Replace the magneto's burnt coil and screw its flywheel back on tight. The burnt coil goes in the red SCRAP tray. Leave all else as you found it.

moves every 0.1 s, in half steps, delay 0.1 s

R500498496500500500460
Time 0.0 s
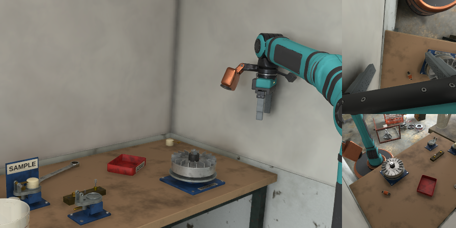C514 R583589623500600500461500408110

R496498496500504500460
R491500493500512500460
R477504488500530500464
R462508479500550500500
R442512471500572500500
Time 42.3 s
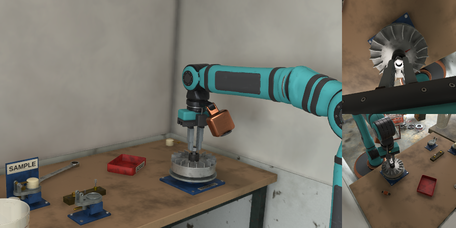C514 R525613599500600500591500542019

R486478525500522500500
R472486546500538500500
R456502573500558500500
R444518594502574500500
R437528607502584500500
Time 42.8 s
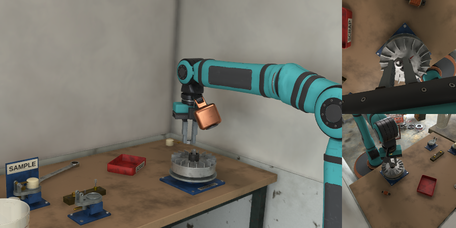C514 R520611608500600499599500517019

R433534613502590500500
R433534615500590502500
R433536613502592502500
R437540607502590500500
R444548596502588500500
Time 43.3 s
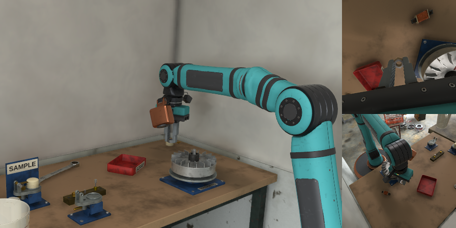C514 R505619634500600499587499450019

R456558575502578500500
R468568554502566502500
R482572527502546502500
R493570509502528502500
R500558500502514500500
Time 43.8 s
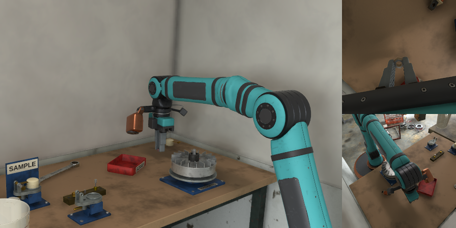C514 R496634648500600500550500413019

R502542496
R500524496
R500512498
hold
hold
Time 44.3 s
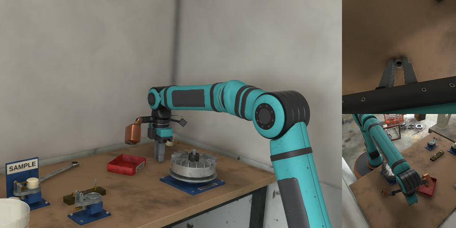C514 R496641648500600500546500411019

R502498498500500500534
hold
hold
hold
hold
R500488496
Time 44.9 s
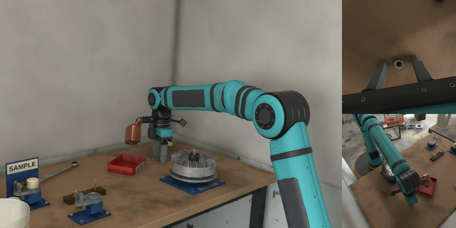C514 R497642648500600500546500411053

R500476496
R500454498500500502500
R500434498498504504500
R500412496497514510500
R503402488495526516500
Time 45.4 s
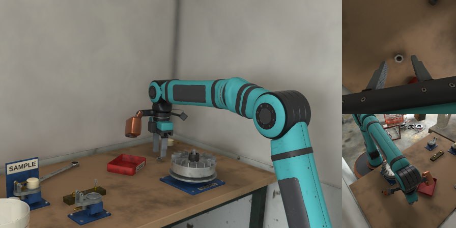C514 R496634648499600499545500411053

R508406475494542526500
R517420457493554534500
R529444434495564540500
R543460415498568544500
R552474402500568544500
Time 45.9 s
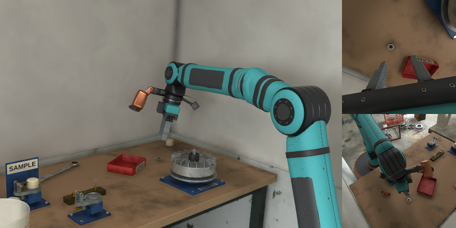C514 R500617640476597500510502401053

R554480398504568544500
R556482400509568543500
R560482402515568541500
R562480403519568540500
R564482405523566536500
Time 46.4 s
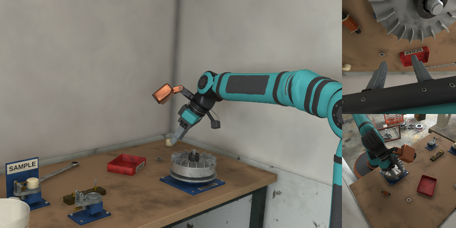C514 R512613619452584525457502410053

R561488413524562532500
R554500422522554528500
R541516443516540521500
R527532460511528515500
R514540481
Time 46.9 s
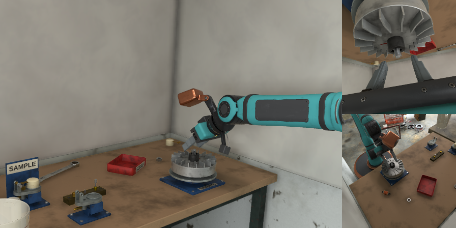C514 R523613602452566557424501435053

R507538493
R502526498
R502514500500500500500
R502504498
hold
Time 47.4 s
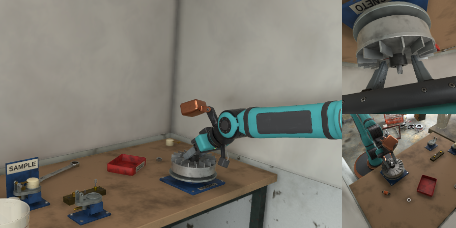C514 R524620600453564560421500438053

hold
hold
R502496500500500500460
R502496500500500500460
R502498500500500500460
R500498498500500500490
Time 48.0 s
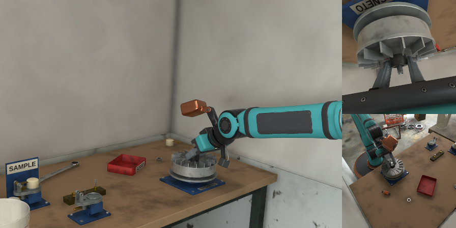C514 R524620600453564560421500438034

R500496498500500500490
R502492498500500500490
R502480498
R502464498
R502446498
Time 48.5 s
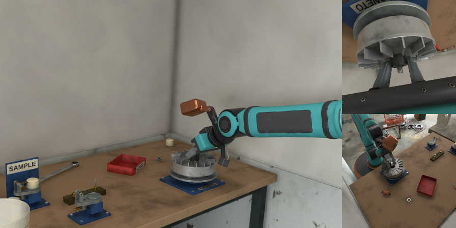C514 R524619600453565560421500438034

R502434498
R502422498
R502418498
R498418494
R491424489502498502500
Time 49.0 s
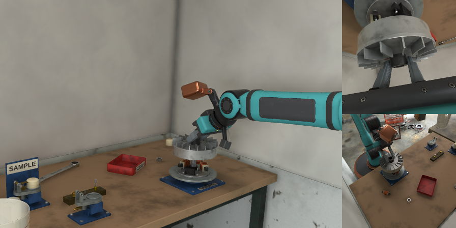C514 R524604600453565560421500438034

R476440474502494502500
R459464459500492500500
R441490439500492500500
R426516426500492500500
R416532415500490502500
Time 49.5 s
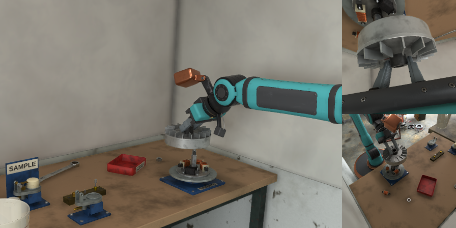C514 R516596593451565558424500435034

R415538413500490502500
R413540411500490502500
R413540411500490500500
R416544415500490500500
R426552424500490500500
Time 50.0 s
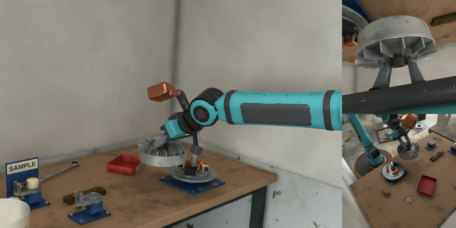C514 R497605574447564555428500430034

R441566439500492502500
R459582457500492502500
R478590474500492500500
R491590487
R498572494500496500500
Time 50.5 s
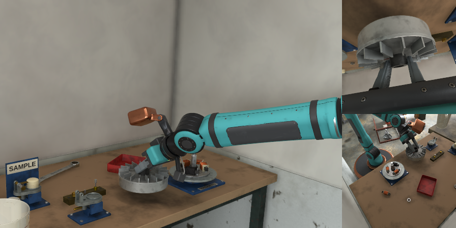C514 R485622563444564552433500426034

R502552496
R504530498
R504514498
R502504500
hold
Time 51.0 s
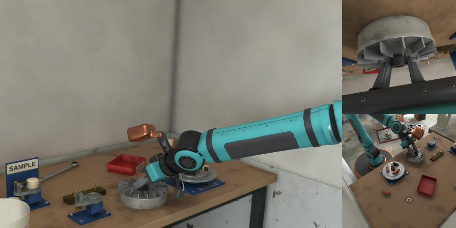C514 R485631563443564551434500425034

hold
R502496498
hold
hold
hold
R502498500500500500519
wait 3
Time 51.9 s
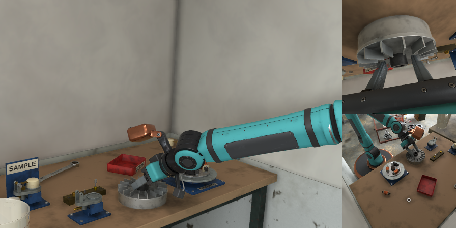C514 R485631563443564551433500425053

R500496498
R500488500
R502476500
R506458504500502500500
R513446509498510500500
R528444522496524498500
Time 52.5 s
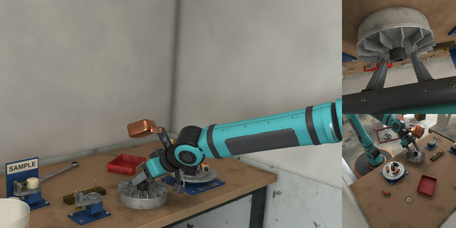C514 R486627563443564551433500426053

R547456536496540498500
R568474554494556496500
R583488563494570496500
R591498569492578495500
R595500570492582495500
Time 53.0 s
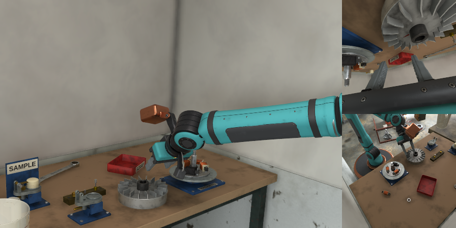C514 R498620573466568565411499455053

R597502570490582497500
R595502566492580497500
R586502557492574497500
R571502546494560498500
R550502532496544498500
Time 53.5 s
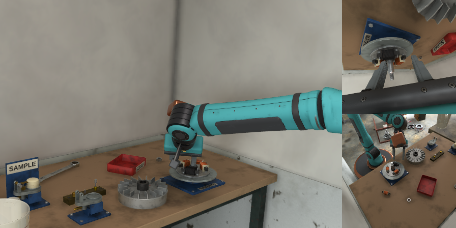C514 R518621587507573567401499512053

R533500519498526498500
hold
R508498503
hold
hold
hold
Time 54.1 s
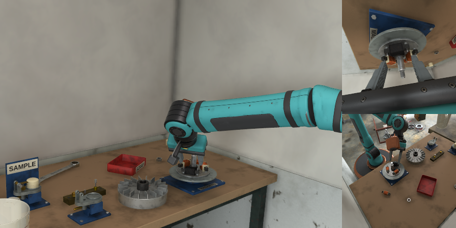C514 R523621591518574564404500527053

hold
R500498500
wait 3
R502502498500502500519
R502508498
R502520498
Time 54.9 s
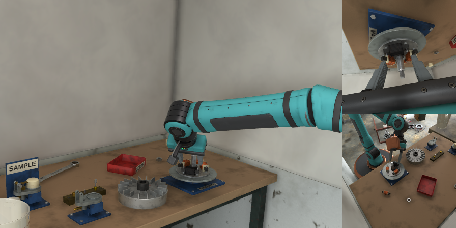C514 R523621591518574564404500527055

R502526498
R502530498
R502528498
R502522498
R502514498
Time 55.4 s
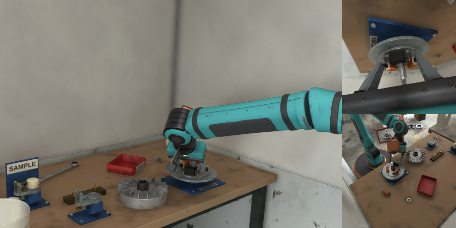C514 R523627591519574564404500528072

hold
hold
hold
R500498500500500500460
R500498500500500500460
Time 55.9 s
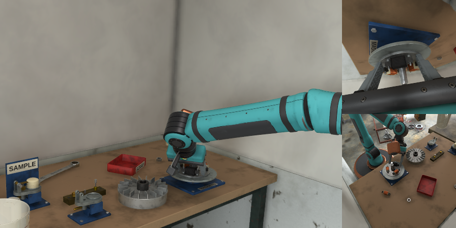C514 R523629591519574564404500528072

R502498500500500500460
R502498498500500500490
R502498498500500500490
R502494498500500500490
R502490498
R502478498
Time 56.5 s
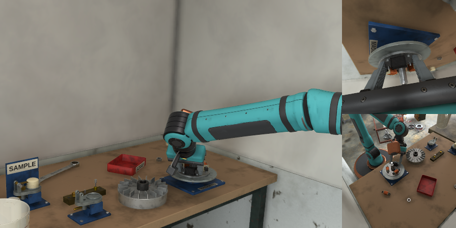C514 R523629591519574564404500528057

R500464498500498500500
R498440500500490500500
R496420502500480500500
R483412511500464502500
R464418521500452502500
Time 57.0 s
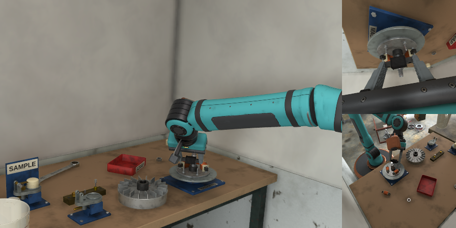C514 R522618591514575565402501521057

R435448539502442502500
R409480555502436500500
R388514569502434500500
R378532576500432502500
R373542578500434502500
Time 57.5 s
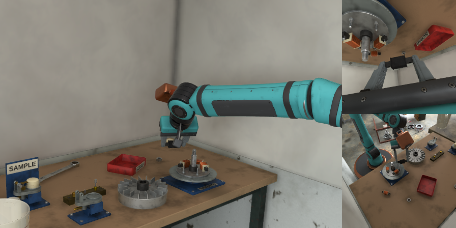C514 R505611602485575565403501476057

R373542578500434504500
R374544576502434502500
R378544574502434504500
R393546564502440502500
R414544551500448504500
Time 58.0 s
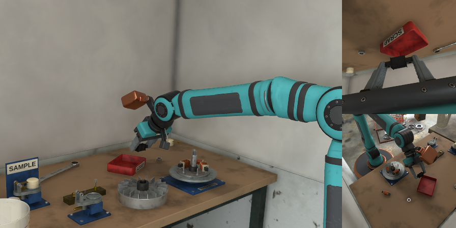C514 R477621619455575549427501432057

R445536532500462502500
R469526516500474502500
R488514503
hold
hold
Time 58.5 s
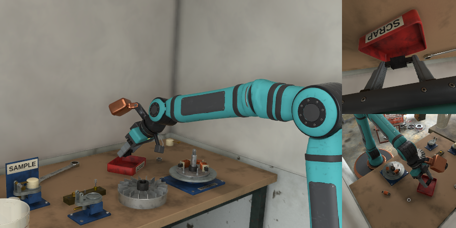C514 R467628625444574537444500417057

hold
R500506498
R498514498
R496530498
R496540496
R498542496
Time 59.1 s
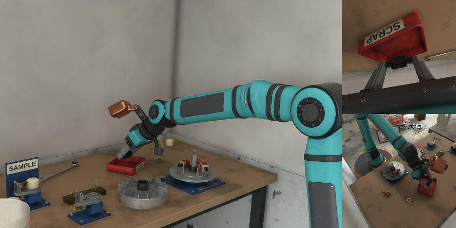C514 R467631625444574537444500417057

R500534496
R502522498
R502512498
hold
hold
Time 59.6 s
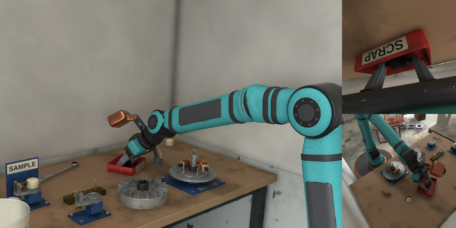C514 R466639625444574537444500417057

hold
R500500498500500500510
hold
hold
hold
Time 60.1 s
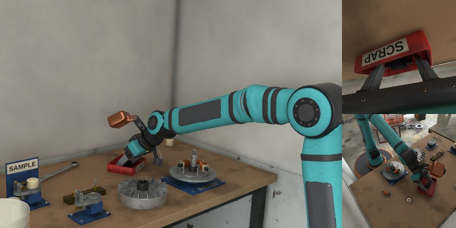C514 R466639625444574537444500417067

R502494496
R500486496
R500476498
R500454498
R502436498500498500500
R508418499500496500500
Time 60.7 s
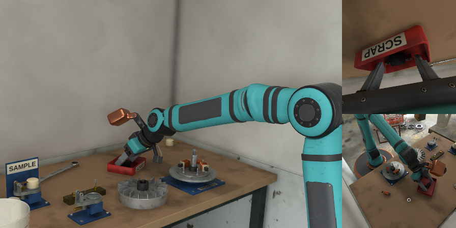C514 R466636625445574537444500417067

R520414502500494500500
R543426509500490500500
R571446516500486500500
R603474522500484500500
R624496528500482500500
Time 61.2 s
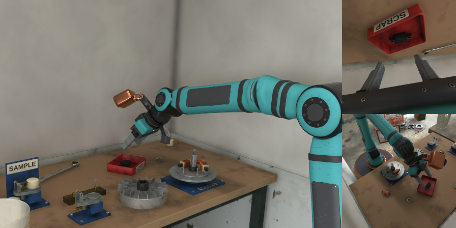C514 R473620626443575534449500414067

R638510531500482500500
R642514533500482500500
R644518534500482500500
R642516531500482500500
R640520531500482500500
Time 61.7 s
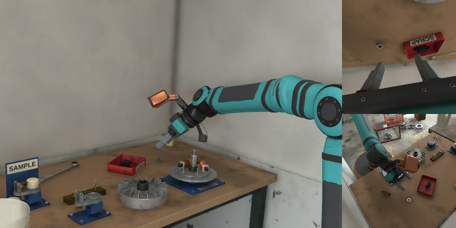C514 R502621633438574526462500408067

R630522528500484498500
R608530525500486498500
R583534517500488498500
R549532510498492498500
R526526504498494498500
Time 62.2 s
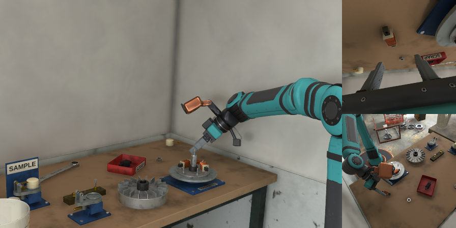C514 R528627639435574518473500404067

hold
hold
hold
hold
hold
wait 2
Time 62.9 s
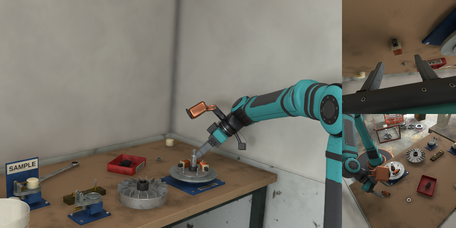C514 R532631640435575516476499403067

R500498496
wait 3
R502502498502500500472
R502510496
R502522496
R500530496
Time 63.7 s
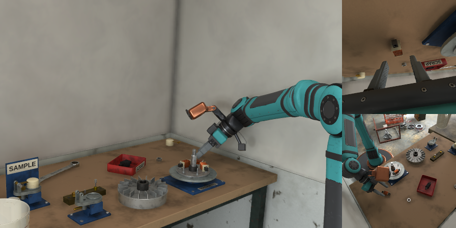C514 R532632640435575516476500403039

R500532496
R500530496
R500522496
R500512498
R500504498
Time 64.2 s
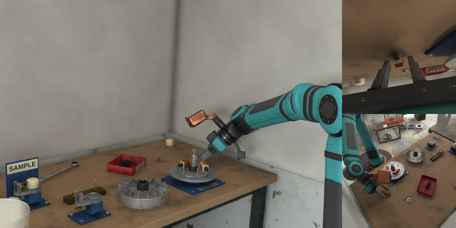C514 R532639640435574516476500403039

R502500498
hold
hold
hold
R500496498500502500476
hold
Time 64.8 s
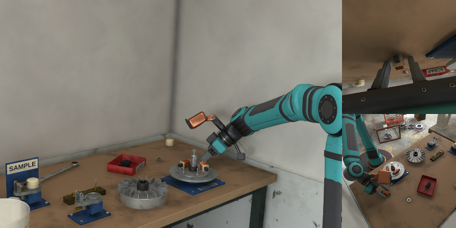C514 R532640640435574516476500403039

hold
hold
hold
R502488498500500500494
R502478498
R502458498
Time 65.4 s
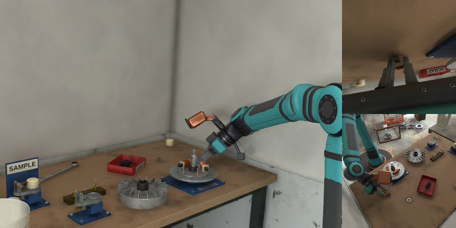C514 R532639640436575517475500403020

R500440496
R500418494
R499404490
R496400474
R492406451
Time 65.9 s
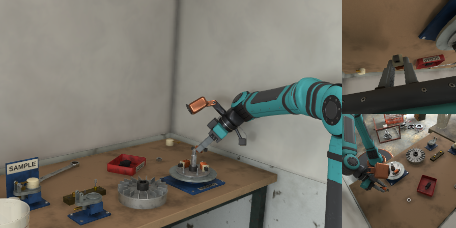C514 R531624639436575517475500403020

R486424419
R482436394500502502500
R478452374
R477458366
R475462362
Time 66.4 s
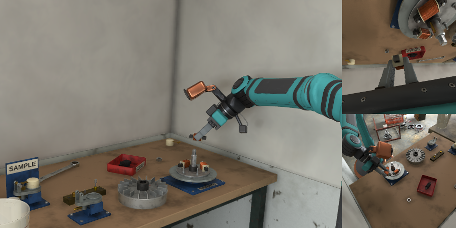C514 R528610619435574517474500403020

R477468366500500500500
R479490382
R484514404500502500500
R489548435
R493570461
